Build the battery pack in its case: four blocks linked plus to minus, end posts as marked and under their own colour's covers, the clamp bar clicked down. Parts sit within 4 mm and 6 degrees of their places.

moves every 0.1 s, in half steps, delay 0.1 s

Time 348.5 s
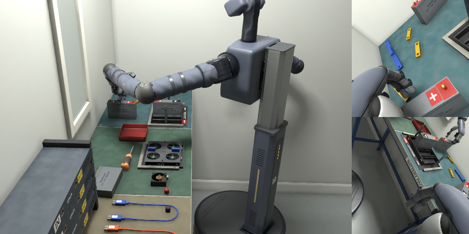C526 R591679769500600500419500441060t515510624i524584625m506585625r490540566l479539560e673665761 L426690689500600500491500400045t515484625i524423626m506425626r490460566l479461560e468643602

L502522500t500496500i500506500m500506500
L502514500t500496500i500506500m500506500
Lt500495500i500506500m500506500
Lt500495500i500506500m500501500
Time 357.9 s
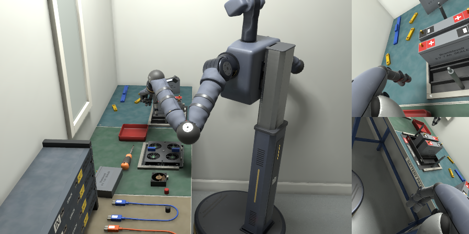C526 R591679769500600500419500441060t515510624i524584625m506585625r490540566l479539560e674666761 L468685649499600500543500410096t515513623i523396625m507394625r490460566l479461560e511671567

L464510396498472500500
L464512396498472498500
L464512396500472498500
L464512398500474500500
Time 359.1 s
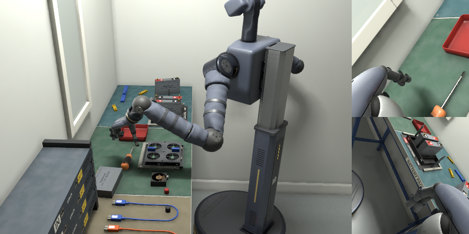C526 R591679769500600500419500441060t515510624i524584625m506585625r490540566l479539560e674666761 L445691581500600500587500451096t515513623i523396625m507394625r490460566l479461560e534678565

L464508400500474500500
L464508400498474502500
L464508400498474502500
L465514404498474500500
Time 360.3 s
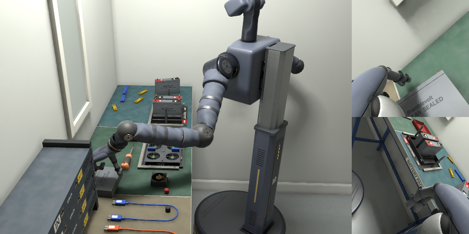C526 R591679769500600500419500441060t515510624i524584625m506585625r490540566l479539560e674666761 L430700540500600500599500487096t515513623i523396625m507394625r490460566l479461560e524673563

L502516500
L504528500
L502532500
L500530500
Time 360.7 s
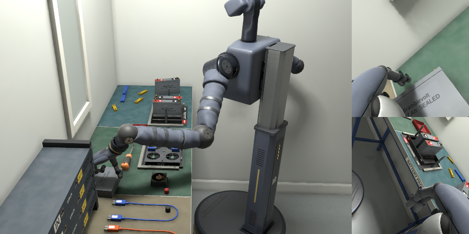C526 R591679769500600500419500441060t515510624i524584625m506585625r490540566l479539560e674666761 L431704540500600500599500487096t515513623i523396625m507394625r490460566l479461560e525674563

L500528500
L500524500
L500514500
L502506500
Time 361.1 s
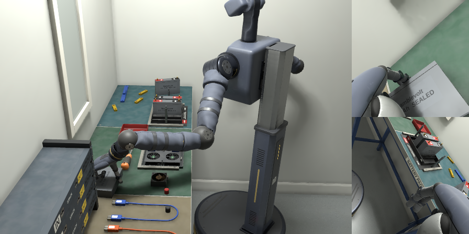C526 R591679769500600500419500441060t515510624i524584625m506585625r490540566l479539560e674666761 L430710540500600500599500487096t515513623i523395624m507394625r490460566l479461560e525676565

Li500499500
hold
Lt500496501m500505500
Lt500495501i500501500m500506500
L500500500t500496501m500506500
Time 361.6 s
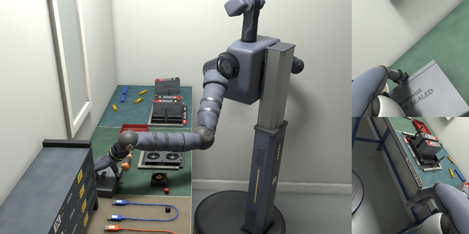C526 R591679769500600500419500441060t515510624i524584625m506585625r490540566l479539560e674666761 L431710540500600500599500487096t515510624i523393624m507398625r490460566l479461560e525676565

Lm500506501
Lt500497501i500502501m500501501
Lt500482503i500512503m500508501r500500499l500499499
Lt501465502i499520504m499515500r500500497l501500497
Lt502453499i499525503m499522498
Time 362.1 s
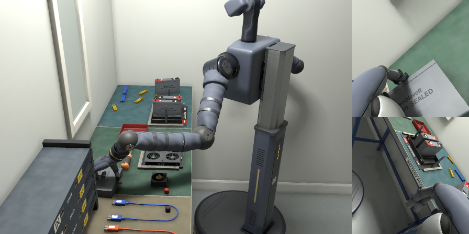C526 R591679769500600500419500441060t515510624i524584625m506585625r490540566l479539560e673666761 L431710540500600500599500487094t515507624i523397625m507400626r490460566l479461559e525676565

Li499522503m499522498r500500497l501500497
Lm500523498r500500497l501500497
Lr500500497
Lr500500497l500500498
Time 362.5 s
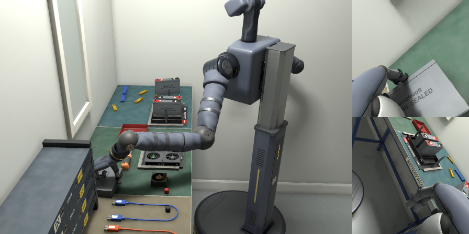C526 R591679769500600500419500441060t515510624i524584625m506585625r490540566l479539560e673666761 L431710540500600500599500487090t515504625i523399625m506401625r490460562l479461556e526676565

Lr500500497l500500498
hold
Lr500499498l500499498
hold
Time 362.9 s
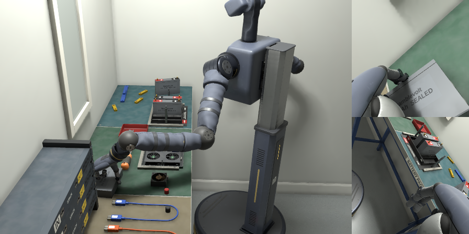C526 R591679769500600500419500441060t515510624i524584625m506585625r490540566l479539560e673666761 L431710540500600500599500487090t515504625i523399625m507401625r491460558l479460552e526676565

hold
L506486499t501457498r499499499l500499499
L518476498500498500500
L541474496e537500492
L561478496500498502500r500499499l500499499
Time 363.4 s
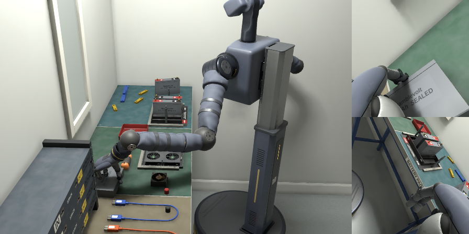C526 R590678769500600500419500441060t515510624i524584625m506585625r490540566l479539560e674666761 L433709540500600500599500488090t515504625i524399625m507400625r490459557l479459551e527677565

L571478495
L567484495500498500500
L545500496
L524514500
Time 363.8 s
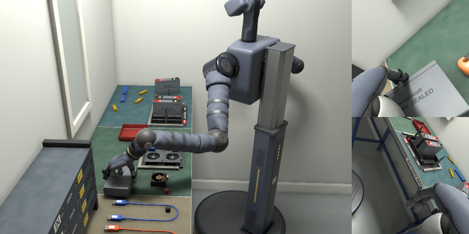C526 R591678769500600500419500441060t515510624i524584625m506585625r490540566l479539560e674665761 L449708538500600500599500489089t515504625i524399625m507400626r490458556l478458551e541680565

L508506501
hold
hold
hold
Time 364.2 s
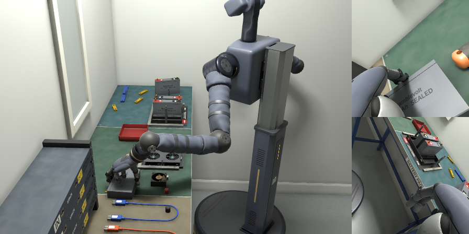C526 R591678769500600500419500441060t515510624i524584625m506585625r490540566l479539560e674665761 L450710538500600500599501489090t515504625i523399625m507400626r490458556l478458551e542681566

L502502502t500468501i499516503m500518499r500499500
Lt500489501i500505501m500506500
Lt500501500i500499500m500499500r500501500
Lt500502500i500498500m500498500r500501500
Lt501502500i500497500m500497500
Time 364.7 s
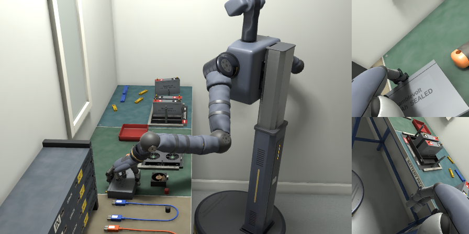C526 R591679769500600500419500441060t515510624i524584625m506585625r490540566l479539560e674665760 L450710538499600500599501489094t514507624i523397625m507399625r490458556l478458551e543681566

Lt501502500i500498499m500496500
Lt501503499i500499500m500496500r500501502l501502502
Lt501504499r500501506l500502505
Lr500501505l500501504
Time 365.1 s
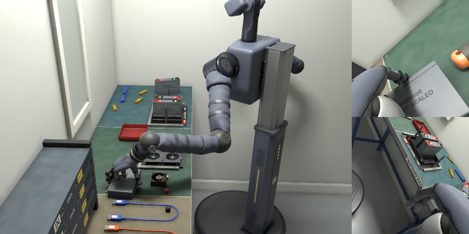C526 R591679769500600500419500441060t515510624i524584625m506585625r490540566l479539560e674665760 L450710539499600500599501489096t515511623i523394624m507395626r490459557l479460552e542681566

Li501500500l500501506
Lt500499500r500500502
Lr500500502l501501504
L500498500r500500502
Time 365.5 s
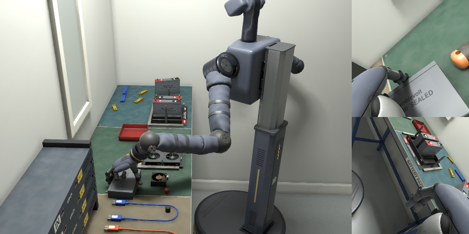C526 R591679769500600500419500441060t515510624i524584625m506585625r490540566l479539560e674665760 L450710538500600500599500489096t516513623i524394624m507394626r490460562l478461558e542681566

L500488500r500500502
L500474500r500500502
L500460500r500500502
L498452500i500499500
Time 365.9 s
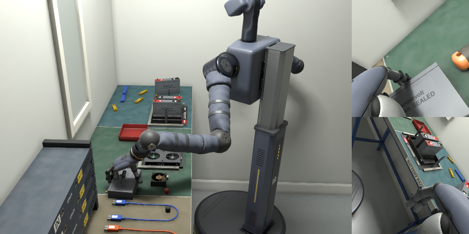C526 R591679769500600500419500441060t515510624i524584625m506585625r490540566l479539560e674665760 L450707538500600500599500489096t515512623i524395625m507394626r490460565l479461559e542680565

L498458500
L500470500
L500484500
hold
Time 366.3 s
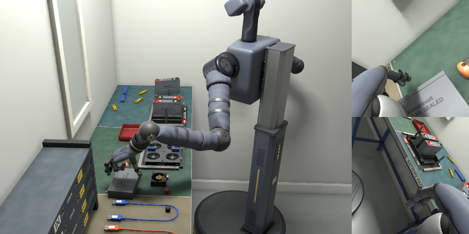C526 R591679769500600500419500441060t515510624i524584625m506585625r490540566l479539560e674665761 L450698538500600500599500489096t515512623i524394624m507394626r490460566l479461560e541677563

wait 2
Li499500500m499500500
Li497500500m499515500
Li494500500m498545486
Li493500499m499557462
